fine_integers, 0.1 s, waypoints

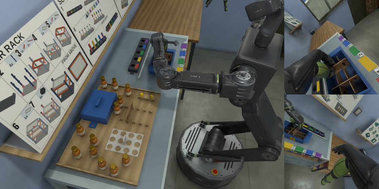R 314 -373 1167, 0 0 -100, 100 0 0, 96, tips 15 -12 123, 21 106 124, 4 106 125, -13 107 122, -28 104 102. L 518 -75 939, 0 -10 -99, -22 97 -10, 0, tips 15 -39 124, 24 -54 125, 6 -53 125, -10 -42 59, -21 -40 53. Base. Camera 112 956 1778, 32 -58 -75, -88 -48 0
31388,-37349,116689,-22204,-22201,-2,9600,1495,-1203,12307,2111,10564,12424,395,10632,12533,-1254,10667,12163,-2815,10435,10223,51821,-7508,93931,3464,-31060,1614,0,1476,-3877,12436,2360,-5389,12543,610,-5307,12539,-1015,-4206,5865,-2143,-4023,5343,0,0,0

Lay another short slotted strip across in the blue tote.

31396,-37399,116675,-22210,-22213,-5,9600,1492,-1200,12307,2112,10562,12425,393,10631,12533,-1256,10666,12164,-2816,10434,10224,51812,-7479,93596,3468,-31022,1460,0,1420,-4368,12295,2326,-5140,12419,594,-5067,12426,-1035,-4212,5823,-2132,-4069,5309,-4,6,-1
